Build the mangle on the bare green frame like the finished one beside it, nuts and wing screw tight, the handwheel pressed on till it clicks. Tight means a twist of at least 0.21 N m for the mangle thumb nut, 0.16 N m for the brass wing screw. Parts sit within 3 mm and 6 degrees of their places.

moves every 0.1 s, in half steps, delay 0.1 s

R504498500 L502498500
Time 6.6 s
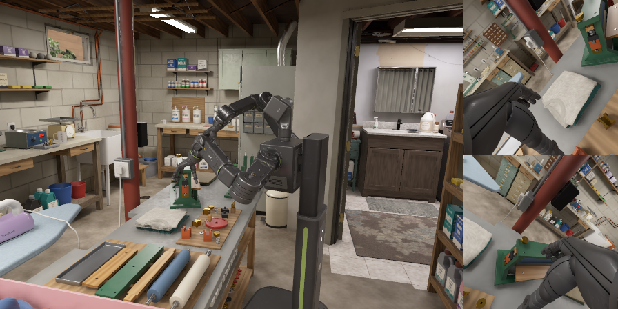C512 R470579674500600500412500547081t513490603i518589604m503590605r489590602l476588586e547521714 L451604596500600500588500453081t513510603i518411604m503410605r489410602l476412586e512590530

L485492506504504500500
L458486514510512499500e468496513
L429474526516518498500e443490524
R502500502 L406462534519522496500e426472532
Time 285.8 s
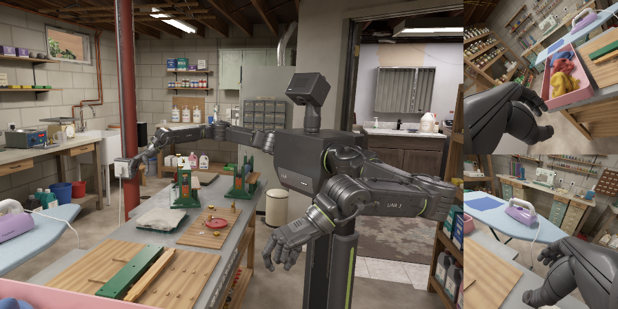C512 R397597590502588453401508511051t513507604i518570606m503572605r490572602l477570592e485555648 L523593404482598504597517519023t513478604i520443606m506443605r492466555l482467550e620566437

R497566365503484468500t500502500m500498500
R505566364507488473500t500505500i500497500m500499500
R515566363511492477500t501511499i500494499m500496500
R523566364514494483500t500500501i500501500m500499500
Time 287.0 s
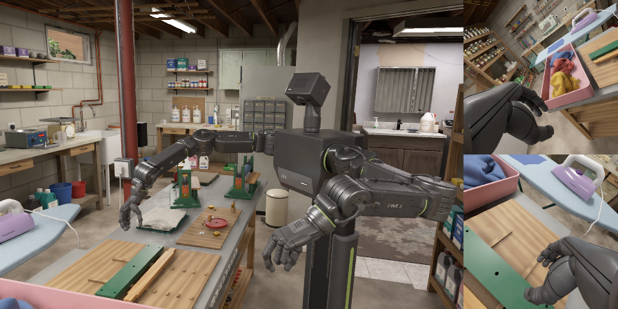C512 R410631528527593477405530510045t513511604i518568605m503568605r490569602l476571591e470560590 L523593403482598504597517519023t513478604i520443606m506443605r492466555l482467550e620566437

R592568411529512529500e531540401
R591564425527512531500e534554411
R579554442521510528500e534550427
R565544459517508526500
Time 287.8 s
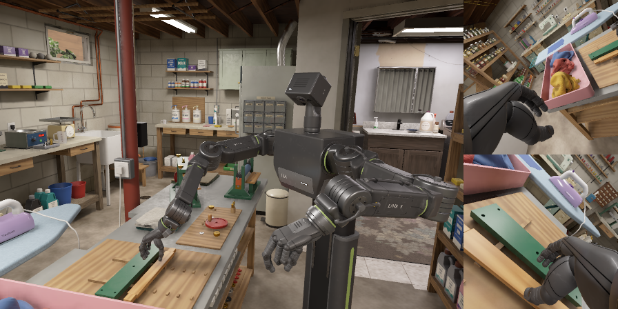C512 R431648507500600500403500525045t513511604i518568605m503568605r490569602l476571591e478569566 L524593403482598504597517518023t513478604i520443606m506443605r492466555l482467550e620566437

hold
hold
R506516503
R508534503500502500500
R508544505
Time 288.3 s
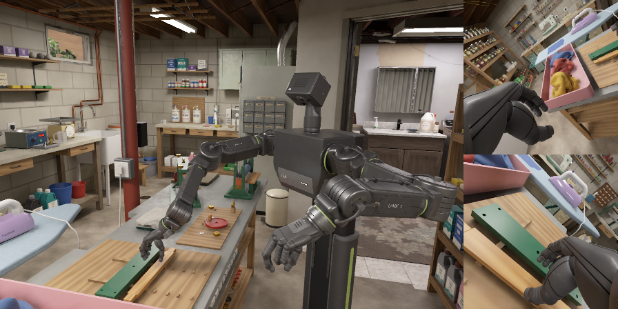C512 R432648507500600500403500525045t513511604i518568605m503568605r490569602l476571591e478570566 L523593403482598504597517518023t513478604i520443606m506443605r492466555l482467550e620566437

R506544505e513546495
R504538504
R504532504
R504524504
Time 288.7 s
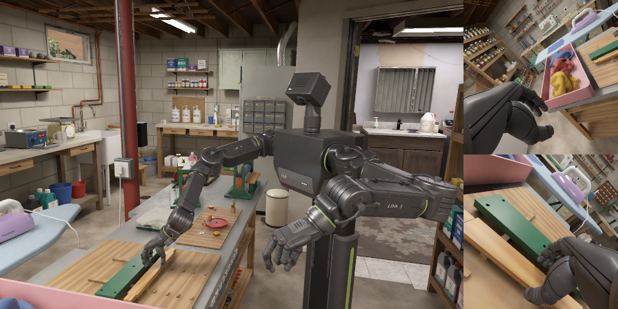C512 R433656507500600500403500526045t513511604i518568605m503568605r490569602l476571591e480576565 L523593403482598504597517519023t513478604i520443606m506443605r492466555l482467550e620566437

R504516502
R502512502
R502510502
R504510502
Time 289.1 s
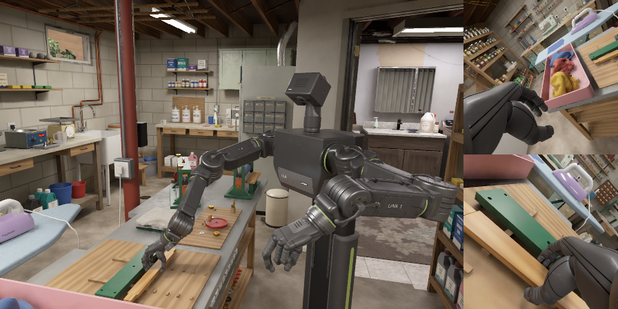C512 R433660507500600500403500526045t513511604i518568605m503568605r490569602l476571591e481579564 L523593403482598504597517518023t513478604i520443606m506443605r492466555l482467550e620566437

R504508502
hold
hold
hold
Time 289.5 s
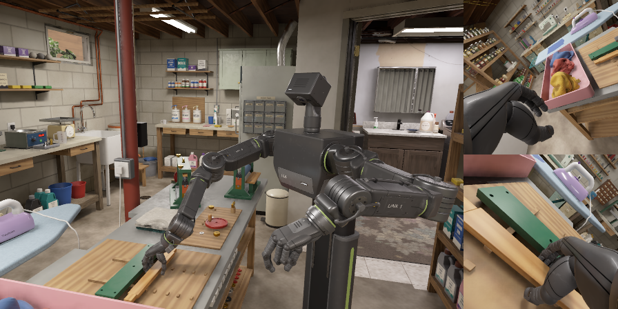C512 R433661507500600500403500526045t513511604i518568605m503568605r490569602l476571591e481580563 L523593403482598504597517518023t513478604i520443606m506443605r492466555l482467550e620566437

hold
hold
hold
R502498504
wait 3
Rt500505500i500495500m500495500r500495500l500494500
hold
Rt500505500i500495500m500495500r500495500l500494500
Rt500504500i500495500m500495500r500495500l501494500
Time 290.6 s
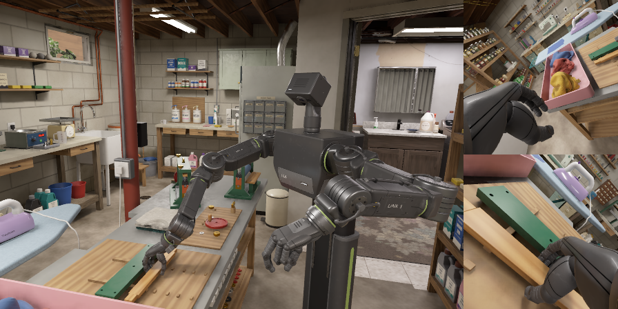C512 R433661507500600500403500526039t513514604i518565605m503565605r490565602l476566591e481580564 L523593403482598504597517518023t513478604i520443606m506443605r492466555l482467550e620566437

R502498504t500504500i500495500m500495500r500495500l501494500
Rt500499500i500495500m500495500r500495500l500494500
Rt500508499i500497500m500499500r500498500l500498500
Rt501517496i500494498m500498499
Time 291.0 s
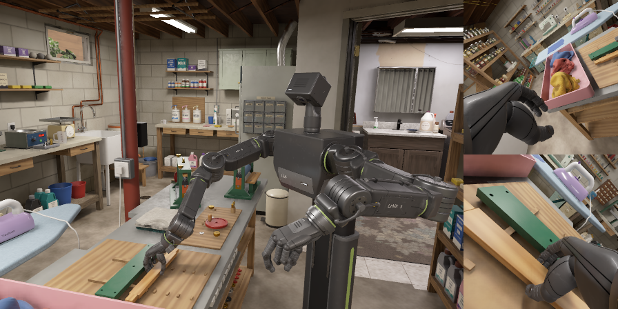C512 R433661507500600500403500526034t513514605i518561606m503560605r490560602l477559591e481580564 L523593403482598504597517518023t513478604i520443606m506443605r492466555l482467550e620566437

Rt502526493i500491497m500497498r500498500
Rt501523494i500490497r500497499
R502494502t501522494i500487497m500493498l500498500
R502484502m500492498r500496499
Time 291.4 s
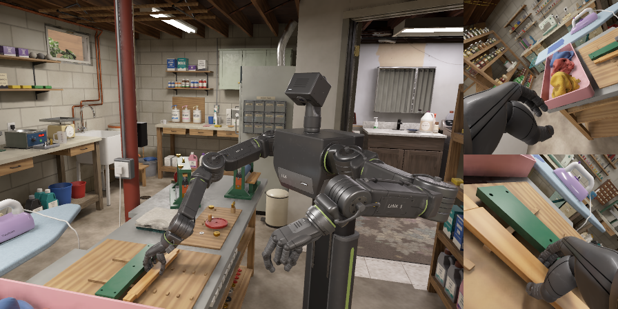C512 R433661507500600500403500526031t514518604i518562605m503562605r490561602l477559591e481580564 L523593403482598504597517518023t513478604i520443606m506443605r492466555l482467550e620566437

R502468504t500522494r500497499
R502454504i499487497
R502444502
R502438502
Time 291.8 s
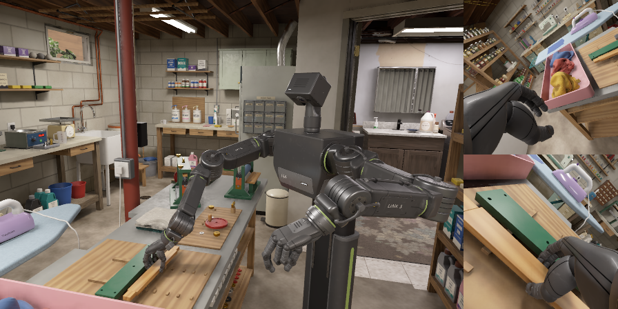C512 R433658507500600500403500526031t514517604i518561605m503561605r489560602l477557591e480577565 L523593403482598504597517518023t513478604i520443606m506443605r492466555l482467550e620566437

R502446502
R502464504
hold
hold
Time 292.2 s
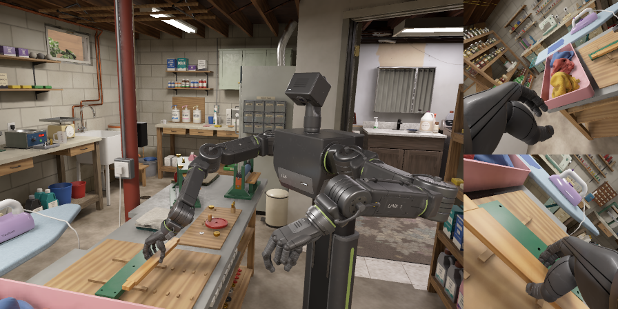C512 R433649507500600500403500525031t514517604i517561605m503561605r489560602l477557591e478571567 L523593403482598504597517518023t513478604i520443606m506443605r492466555l482467550e620566437

hold
hold
R517482506508508505500
R537464510515518510500
R566448519519522514500e511444469
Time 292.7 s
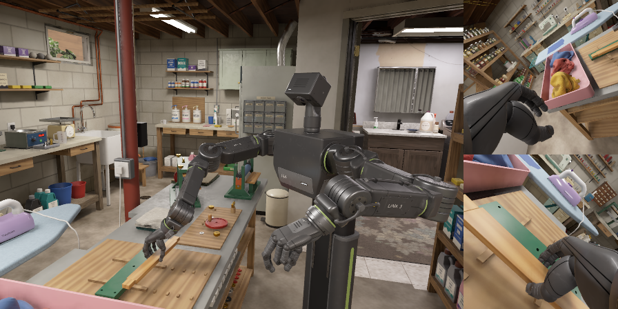C512 R434648508500600501404499526031t514517604i517561605m503561605r489560602l477557591e477571567 L523593403482598504597517518023t513478604i520443606m506443605r492466555l482467550e620566437

R583442533519522514500e516410466 Le496506500
R575452554507506507500t499522493e500398502
R555468568494492495500e481412548
R533486566485482486500e470442573
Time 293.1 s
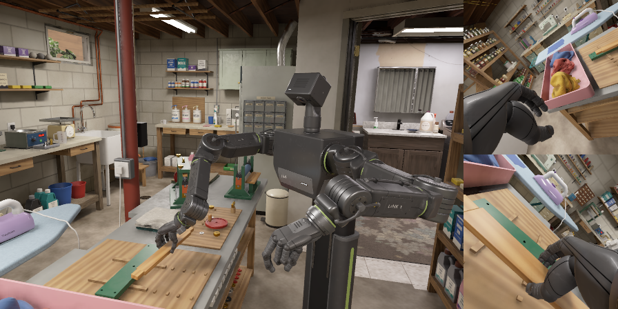C512 R445640511493599509407490535031t513517604i517561605m503561605r489560602l477557591e479559564 L524593403482598504597517519023t513478604i520443606m506443605r492466555l482467550e620566437

R516494552484480484500e472466573
R509498531487486489500e483482548
R504498515493492493500
hold
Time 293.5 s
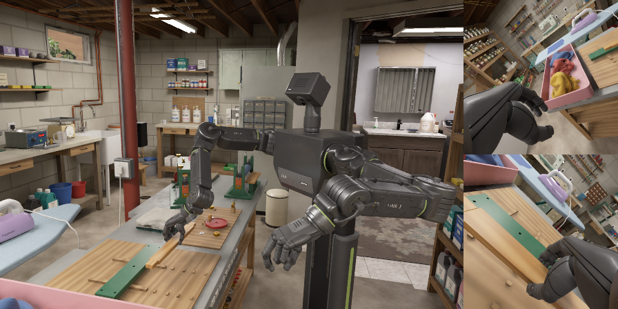C512 R448639520499600501404498527031t513517604i517561605m503561605r489561602l477557591e474551575 L523593404482598504597517518023t513478604i520443606m506443605r492466555l482467550e620567437

hold
hold
hold
hold
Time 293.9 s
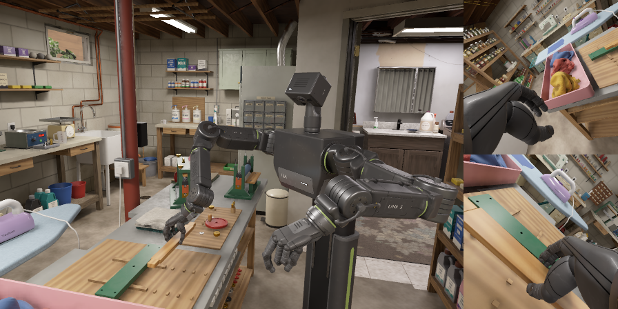C512 R449639520500600500403500525031t513517604i517561605m503561605r489561602l477557591e474550576 L524593403482598504597517519023t513478604i520443606m506443605r492466555l482467550e620566437

hold
R500500504
hold
hold
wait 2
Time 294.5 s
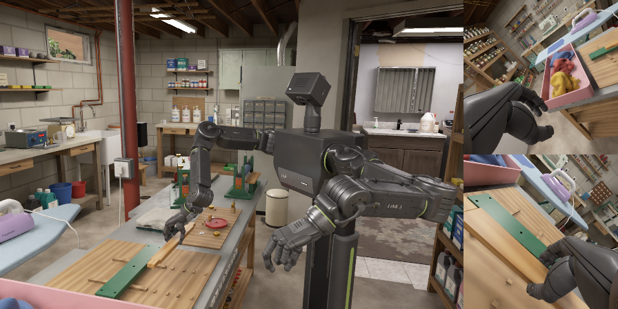C512 R449639520500600500403500525031t513517604i517561605m503561605r489561602l477557591e474550576 L523593403482598504597517519023t513478604i520443606m506443605r492466555l482467550e620566437

B499499495
B496496487
B493494477
B491491468
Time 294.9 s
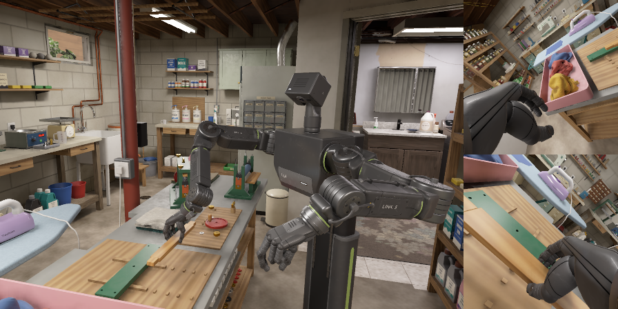C512 R448639525500600500404500528031t513517604i517561605m503561605r489561602l477557591e474550579 L520594406482598505597517516023t513478604i520443606m506443605r492466555l482467550e618566437

B488489459
B485487452
B483486444
B482484438
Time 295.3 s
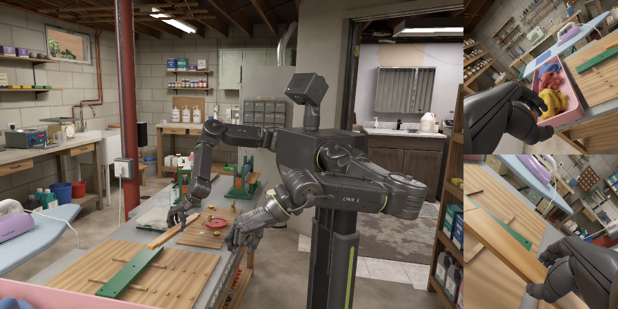C512 R446639551500600500408500540031t513517604i517561605m503561605r489561602l477557591e479550599 L502593424483598507599517503023t513478604i520443606m506443605r492466555l482467550e605566441

B480483432
B478481427
B477480423
B476480421
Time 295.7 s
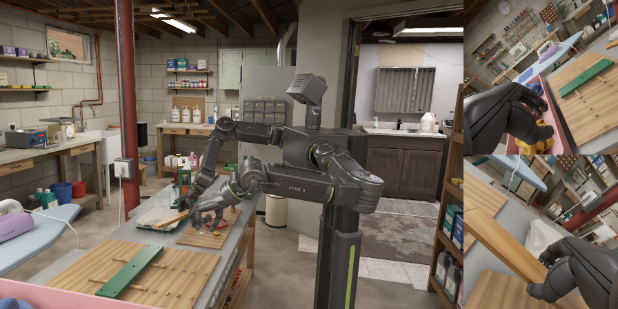C512 R451639592500600500419500559031t513517604i517561605m503561605r489561602l477557591e493550631 L478593456485598510597517482023t513478604i520443606m506443605r492466555l482467550e584566450

B476480420
B476480420
B476480420
B476480422
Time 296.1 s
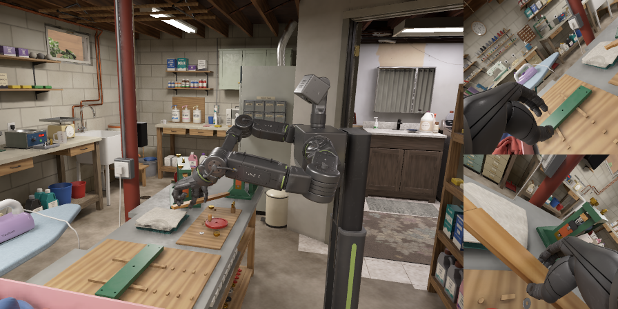C512 R467639637500600500436500577031t513517604i517561605m503561605r489561602l477557591e517550665 L461593499488598513590517459023t513478604i520443606m506443605r492466555l482467550e562566467

B477481425
B479482430
B481483435
B483485441
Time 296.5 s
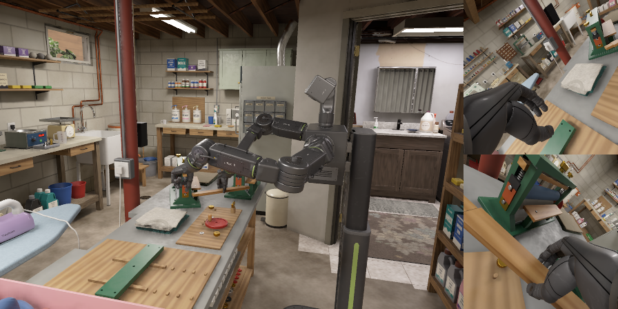C512 R491639674500600500454500589031t513517604i517561605m503561605r489561602l477557591e546550690 L454593541491598516578517440023t513478604i520443606m506443605r492466555l482467550e545566488

B485487448
B487488455
B489490464
B492493473
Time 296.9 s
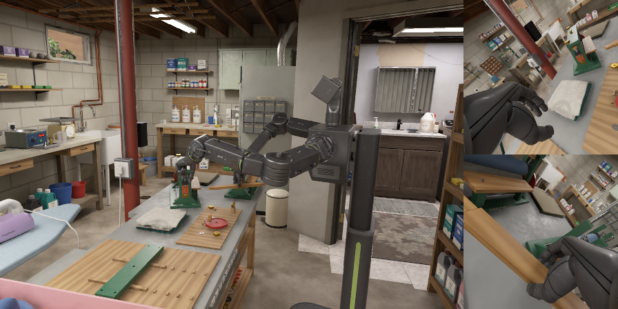C512 R512639696500600500469500595031t513517604i517561605m503561605r489561602l477557591e570550704 L455593569493598517568517429023t513478604i520443606m506443605r492466555l482467550e536566504

B495495482
B497498491
hold
hold
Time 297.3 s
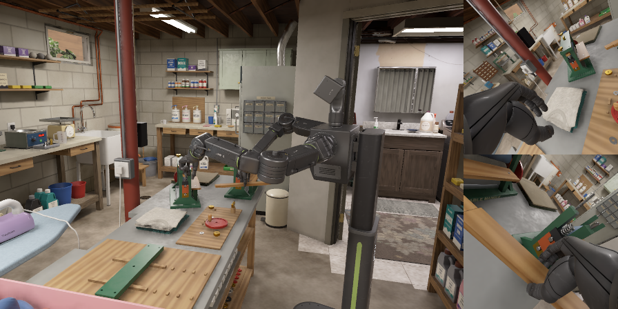C512 R519639701500600500473500596031t513517604i517561605m503561605r489561602l477557591e580550708 L456593578494598517565517426023t513478604i520443606m506443605r492466555l482467550e534566511

hold
hold
hold
Rt499522494m501493498
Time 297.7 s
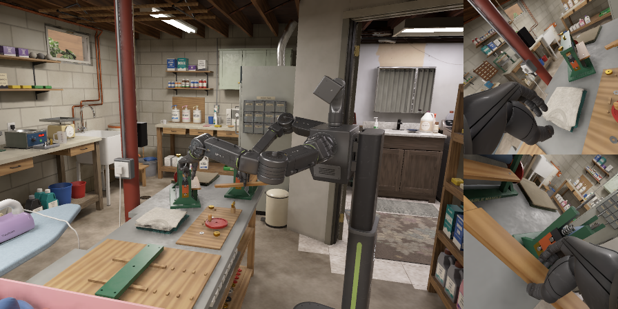C512 R519639701500600500473500596031t513517604i517561605m503561605r489561602l477557591e580550707 L456593577494598517565517426023t513478604i520443606m506443605r492466555l482467550e534566510

hold
hold
R500484502487508505500
R498468504475514507500
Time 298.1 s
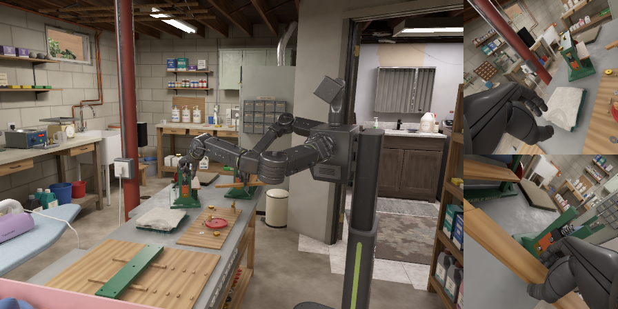C512 R519639701500600500473500596031t512517604i517560605m504561605r489561602l477557591e580550707 L456593577494598517565517426023t513478604i520443606m506443605r492466555l482467550e534566510

R493450505460524512500
R491440507450530515500
R489434509444534516500
R489430509442534518500
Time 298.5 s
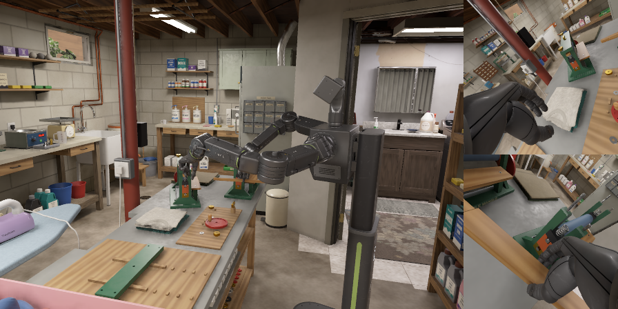C512 R517632701492597479485520597031t511517604i517560605m504561605r489561602l477557591e585548713 L456593577494598517565517426023t513478604i520443606m506443605r492466555l482467550e534566510

R491430511442536518500
R491432513442536520500t502523494
R492436515442538518500
R492438517442538518500
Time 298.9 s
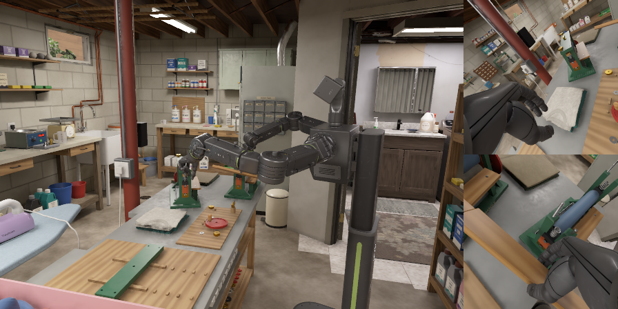C512 R515622701478587455499546589031t511517604i517560605m504561605r489561602l477557591e594548720 L456593577494598517565517426023t513478604i520443606m506443605r492466555l482467550e534566510

R494440519442538518500
R496442522442538518500
R495444524442540518500
R497444524442540516500
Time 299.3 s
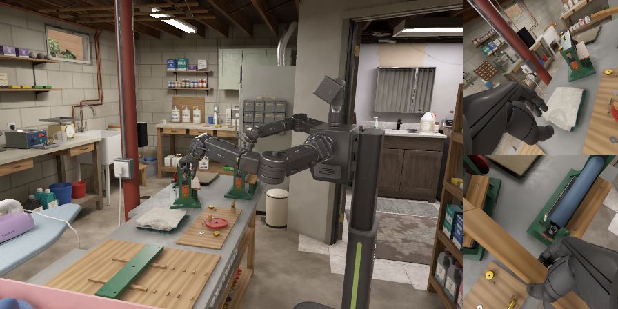C512 R512610704456562435511575565031t512517604i517560605m504561605r489561602l477557591e602551726 L456593577494598517565517426023t513478604i520443606m506443605r492466555l482467550e534566510

R497446524442540516500
R499448526442540516500e542518519
R499450526442540516500e540518516
R501452526442540516500e540522516
